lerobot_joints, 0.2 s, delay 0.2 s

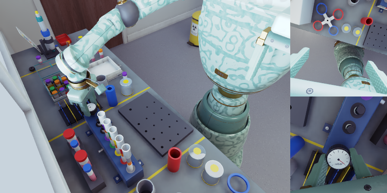R joints 84 18 -76 45 107 -106 -64, 637 -209 104, 0 0 -100, 83 55 0, 42. L joints 142 47 -110 99 164 -124 92, 444 258 411, 0 0 -100, 0 -100 0, 110. Torso joints 320. Base. Camera 768 296 657, -41 -55 -73, -77 64 -4
{"right_j1.pos": 83.7, "right_j2.pos": 18.0, "right_j3.pos": -75.6, "right_j4.pos": 45.4, "right_j5.pos": 107.4, "right_j6.pos": -106.0, "right_j7.pos": -64.1, "right_grip.pos": 39, "left_j1.pos": 142.5, "left_j2.pos": 47.3, "left_j3.pos": -110.1, "left_j4.pos": 98.7, "left_j5.pos": 164.2, "left_j6.pos": -123.9, "left_j7.pos": 91.9, "left_grip.pos": 100, "t1.pos": 320.4, "forward.pos": 0.0, "left.pos": 0.0, "turn_left.pos": 0.0}

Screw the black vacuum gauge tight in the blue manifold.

{"right_j1.pos": 84.7, "right_j2.pos": 18.2, "right_j3.pos": -78.7, "right_j4.pos": 45.4, "right_j5.pos": 109.0, "right_j6.pos": -104.4, "right_j7.pos": -14.6, "right_grip.pos": 33, "left_j1.pos": 142.4, "left_j2.pos": 47.3, "left_j3.pos": -110.1, "left_j4.pos": 98.6, "left_j5.pos": 164.2, "left_j6.pos": -123.8, "left_j7.pos": 91.9, "left_grip.pos": 100, "t1.pos": 320.4, "forward.pos": 0.0, "left.pos": 0.1, "turn_left.pos": 0.0}
